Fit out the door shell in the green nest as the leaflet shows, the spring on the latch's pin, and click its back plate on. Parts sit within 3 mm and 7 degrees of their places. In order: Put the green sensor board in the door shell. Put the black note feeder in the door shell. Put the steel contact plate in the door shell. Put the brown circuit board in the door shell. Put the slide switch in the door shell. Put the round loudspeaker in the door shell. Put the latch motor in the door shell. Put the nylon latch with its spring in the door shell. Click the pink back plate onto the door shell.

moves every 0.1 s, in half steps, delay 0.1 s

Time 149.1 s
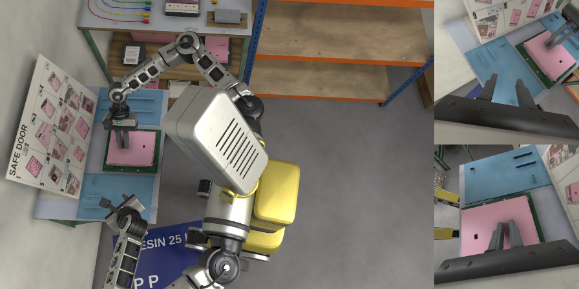C569 R415790359498578438400500503013e478725424 L419776306456577547573500568041e442709213

hold
hold
R500500500500500500512
hold
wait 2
R502488500
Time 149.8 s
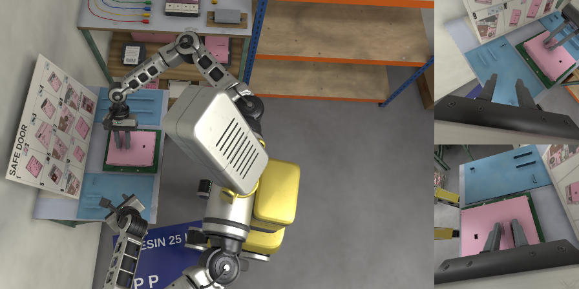C569 R415790359498578438400500503025e477725424 L419776306456577547573500568041e442709213

R501468502
R501448513500506500500
R503436530500516500500
R507442553498524500507e552468532
R511462579498530500500
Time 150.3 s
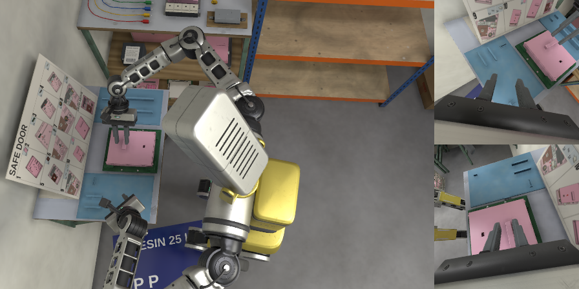C569 R416779363493578438401499511027e485719428 L419776306456577547573500568041e442709213

R513482596498530500506
R513494602498530501500
R513498596498528501507
R512502583498524500500
R510502568498518500500
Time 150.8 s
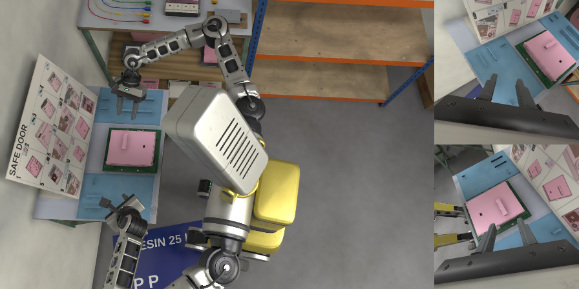C569 R419775388476577441407499537045e503720436 L419776306456577547573500568041e442709213

R509502554500510500500
R506500534500504500500
R502500515
hold
hold
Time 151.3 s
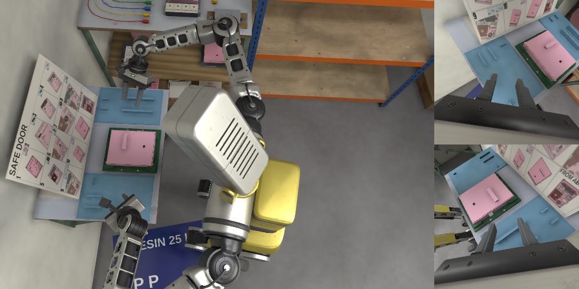C569 R421775398472576442410500544045e507721437 L419776306456577547573500568041e442709213

hold
hold
hold
hold
hold
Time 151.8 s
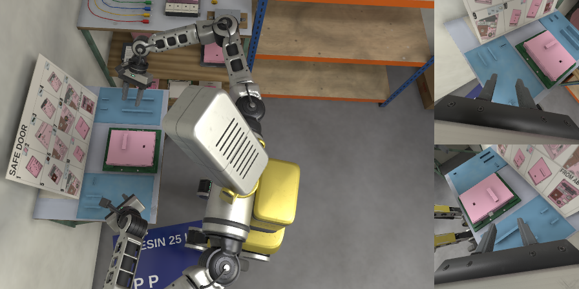C569 R421775398472577442410500543045e507721437 L419776306456577547573500568041e442709213

hold
hold
